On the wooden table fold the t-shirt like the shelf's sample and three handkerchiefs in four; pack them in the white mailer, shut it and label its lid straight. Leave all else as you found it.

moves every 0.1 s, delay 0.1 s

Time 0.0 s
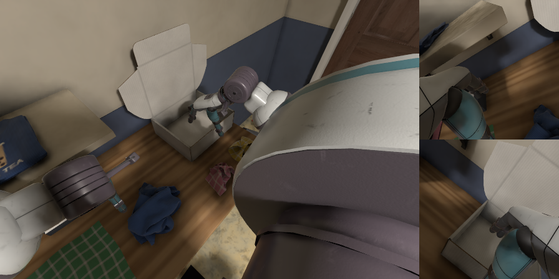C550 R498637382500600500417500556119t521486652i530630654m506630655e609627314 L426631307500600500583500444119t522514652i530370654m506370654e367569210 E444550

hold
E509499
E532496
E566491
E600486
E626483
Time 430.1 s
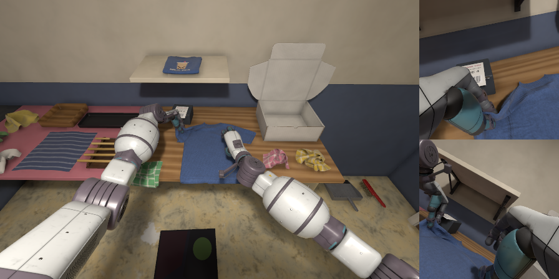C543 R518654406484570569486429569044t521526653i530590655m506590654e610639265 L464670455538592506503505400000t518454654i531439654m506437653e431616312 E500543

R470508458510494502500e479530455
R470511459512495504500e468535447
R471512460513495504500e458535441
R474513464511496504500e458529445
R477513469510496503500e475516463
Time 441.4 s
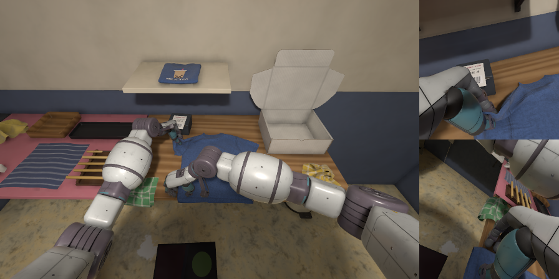C543 R471676357500599512401499511036t521530653i530586654m506586654e600614304 L464670431539592506503505400000t518454654i531439654m506437653e421636290 E500543

R500503500
hold
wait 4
Rt500502500i500499500m500498500
R501502500t500505500i500496500m500496500
Rm500496500
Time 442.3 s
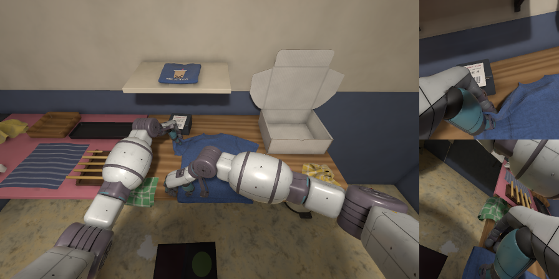C543 R471676357500599512401499511034t521530653i530585654m506584654e600614304 L464671431539592506503505400000t518454654i531439654m506437653e421636290 E500543

Rt500505500i500496500m500496500
R500502500t500504500i500496500m500496500
Rt500504500i500496500m500496500
Rt501504500i500495500m500496500
Rt501505500i500495500m500495500
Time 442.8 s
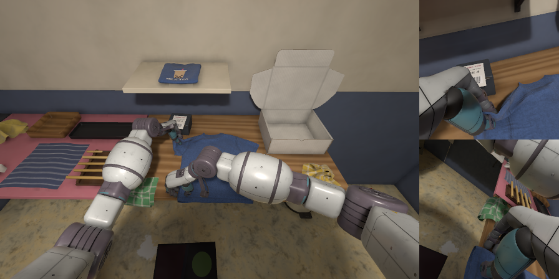C543 R471676357500599512401498511023t521536653i530580655m506578654e600614304 L464670431539592506503505400000t518454654i531439654m506437653e421636290 E500543

Rt501505500i500495500
Rt500505500i500494500m500495500
Rt500505500i500494500m500495500
Rt500505500i500494500m500495500
Rt500505500i500493499m500495500
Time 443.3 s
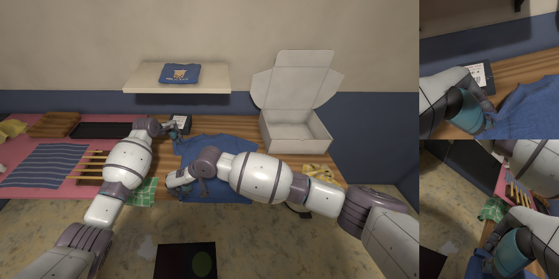C543 R471676357500599512401498511009t521543653i529574655m506571654e600614304 L464670431539592506503505400000t518454654i531439654m506437653e421636290 E500543

Rt500505500i500492499m500495500
Rt500505500i500493499m500495500
Rt500506500i500494500m500495500
Rt500507500i500493500m500495500
Rt500507499i500493499m500495500
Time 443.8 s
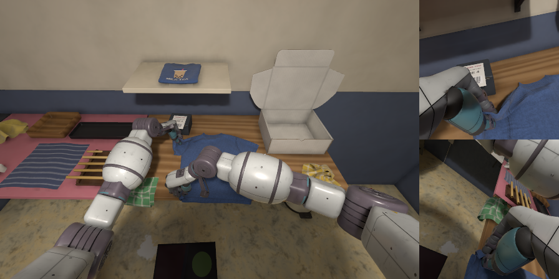C543 R471676357500599512401498511000t521547655i529567656m506565655e600614304 L464670431539592506503505400000t518454654i531439654m506437653e421636290 E500543

Ri500496498m500498499
Rt501512496i500492497m501496498
Rt502518494i500488496m501495497
R501502500t502520493i499486495m501493497
hold
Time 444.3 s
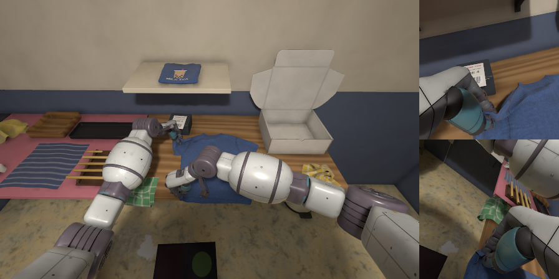C543 R471676357500599512401498511000t521548654i530566656m506563655e600614304 L464670431539592506503505400000t518454654i531439654m506437653e421636290 E500543

Ri499487495
hold
hold
R500503500
hold
hold
hold
R500502500
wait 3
R500503500
hold
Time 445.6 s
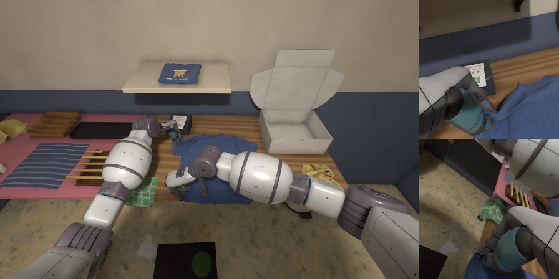C543 R471676357500599512401498511000t521548654i530566656m506563655e600614304 L464670431539592506503505400000t518454654i531439654m506437653e421636290 E500543

hold
R500502500
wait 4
R501499499501500500500 L501496501502498500500
R501495499 L501492503504496499500
R502489499502500500500 L503488504507494498500
R503484499503500500500 L506485504509492498500
R507484499503500502500t502515496i499490497m500496498 L510486504507492498500
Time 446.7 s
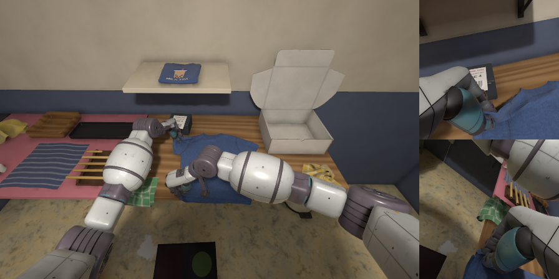C543 R472673357500599514401498511000t521548654i530566656m506563655e602613304 L465666433540591515509512401000t518454654i531439654m506437653e423639287 E500543

R510486499502500505500t501512497i499492498m500497499 L513487504505492497500e507505496
R513489500502500507500i499491497m500497498 L516489504504493497500e502501499
R513490499502500508500 L517492503503493498500e506502499
R514492499503501508500t502514496m500497498 L518491503502493498500e508502500
R515494499502501508500t502513496 L519494502502493497500e505501501
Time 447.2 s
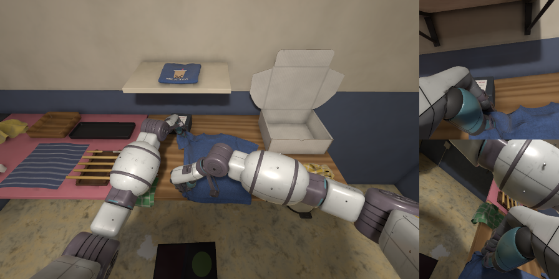C543 R477666357490598519401488511000t520547655i530565655m506562654e612612298 L473660435541587527523519405000t518454654i531439654m506437653e427640286 E500543

R516497500502500507500t502514496 L519496502501494498500e502499503
R516499500502500507500 L521499501500494498500e503497504
R516502499502500507500 L521501501499494498500e504497505
R517502500502501507500 L521502501499494498500e504497505
R517504500502501506500 L521503500500494498500e504497506
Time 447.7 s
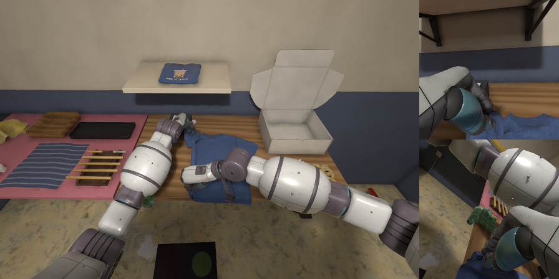C543 R485664357477595523404475511000t520547655i530565655m506562654e623612290 L483659436541585532535518408000t518454654i531439654m506437653e428639288 E500543

R516505500502500506500 L521505500500494498500e504496506
R514506500501500506500 L520507500499494499500e504495508
R514509500500500506500 L518510501498495500500e503494510
R513511500500500506500 L517514500497495500500e503493510
R513511501500500506500 L516513501497495500500e504493510
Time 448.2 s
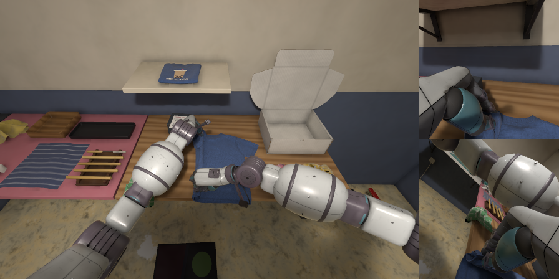C543 R492668357468591525407464511000t520547655i530565655m506562654e630611283 L493663436539585535544516412000t518454654i531439654m506437653e430636292 E500543

R512511500500500506500 L516513500498495500500e511496507
R512513499500500506500 L516515499498495500500e517500503
R510509500500500505500 L513511500498496500500
R508507500500500503500 L509507500499497500500
R504504500500500502500 L505505500
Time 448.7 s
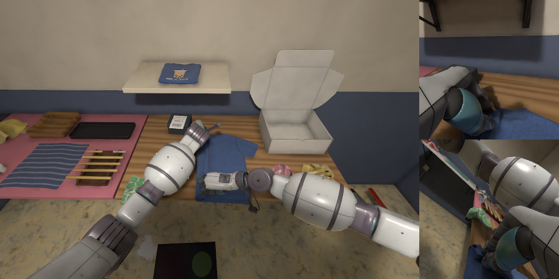C543 R498673357459588525411455511000t520547655i530565655m506562654e632614277 L500669437537586534552512415000t518454654i531439654m506437653e437636294 E500543

hold
R499500500
hold
hold
hold
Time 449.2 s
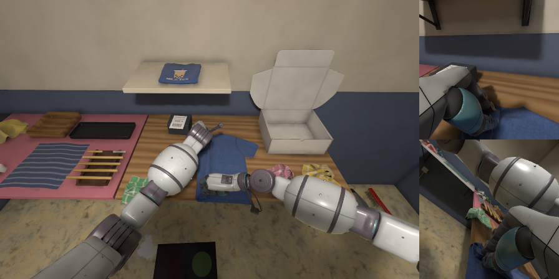C543 R498674357458587525412454511000t520547655i530565655m506562654e632614276 L501670437536586535552512416000t518454654i531439654m506437653e437636294 E500543

Rt502513496 Lt504481494i499510496m500502499
R500499500t501507497i500498499m500503500 Lt504488496i499503499m499497500
R500498500t501496498i500509500m500512500 Lt503501498i499490501m499488501
R500498500t501489499i500516500m500518501 Lt503510499i499481501m500485501
R500498500t501488499i500518499m500515500 L499500500t504513499i499481500m500485501
R501497500i500512499m500510500 L499499500i500484500
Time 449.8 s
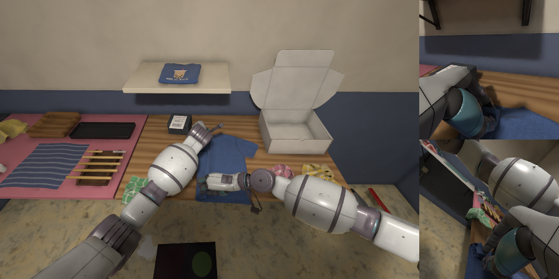C543 R498673357458587525412454511018t521539653i530577655m506577655e632614277 L501670437536586535552512416017t521461653i530424655m506423654e437636294 E500543

R502495500 L498496499t500505500i500494499
R502492500 L498493497
R503488500 L496490496i500501500
R504485500i500499500e508489504 L494488495
R505482500e509487504 L492484493
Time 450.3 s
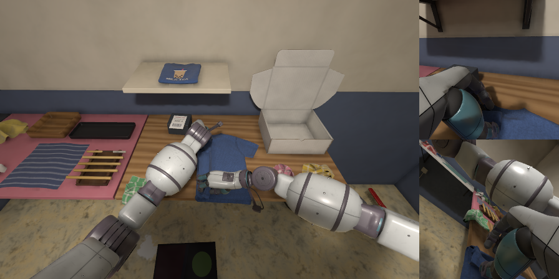C543 R500668357458587525412454511027t521534653i530582655m505582654e635611277 L500665435536586535552512416027t521466653i530418655m506419654e435636293 E500543

R506480500 L492481492499500500500
R506479501 L492478492e481494502
R506482500 L492480492e475489506
R504490500 L494489495e481492504
R501496500 L498496499e493497502
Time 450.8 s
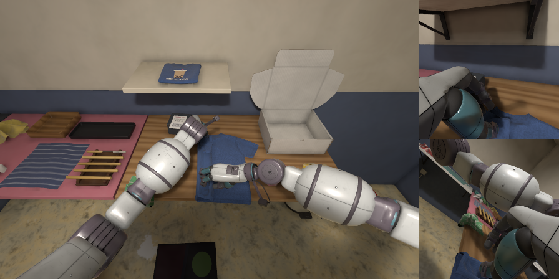C543 R503659357458587525412454511027t521534653i530581654m505582654e638606278 L496657431536587535553512416027t521466653i530418655m506419654e428635294 E500543

Le499500501
hold
hold
hold
R507498504499503500500t500496500i500505500m500504500 L496499495501502500500t500504500i500496499m500496500
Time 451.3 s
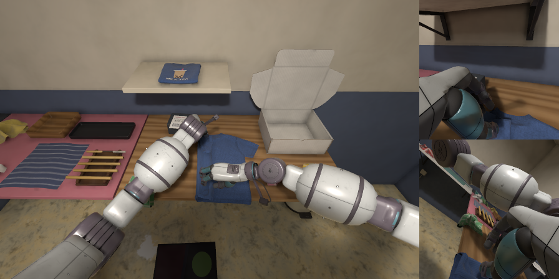C543 R503658357458587525412454511027t521534653i530581654m505582654e639605277 L496656431536587534552512416027t521466653i530418655m506419654e426634294 E500543

R516496510497507500500t500493500i500508500m500507500 L492498491503505501500m500495500
R527494516496511500500t500490500i500511500m500510500 L488496485504508502500i500496500
R533493520495513499500t500489500i500511500m500511500 L486494481505510503500
R536492522494515499500t500489500i500510500m500510500 L483494479505512503500
R537492523494515499500 L483495478505512503500
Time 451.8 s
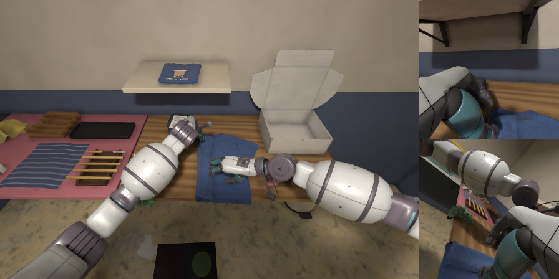C543 R514656364462589525415456528050t521523653i530593655m505593654e643601275 L490655424537586535541519411035t521470653i530414655m506414654e417635289 E500543

R537492523494515500500 L483495479505512503500e459494483
R536492524494515500500 L485496478505512503500e460492483
R535494524495515499500 L487495478505512503500e462491483
R532495525495515499500 L490497476504512503500e465491483
R529498526495515499500 L494498475504513504500e467488486
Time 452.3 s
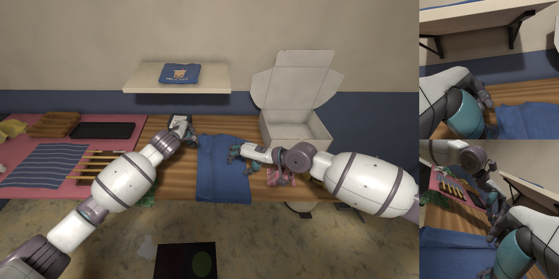C543 R535652378470592524427462557060t521518653i530598655m505598654e650594271 L482652411539585535518530406035t521470653i530414655m506414654e393632278 E500543

R525500528496515498500 L498499474504514505500e468486488
R521502529496515498500 L502500473504514506500e471485490
R519504530496514498500 L504502471504514507500e473486491
R517504531497514498500 L506501471504514507500e475485492
R517505531497514497500 L507502470504514507500e477484494
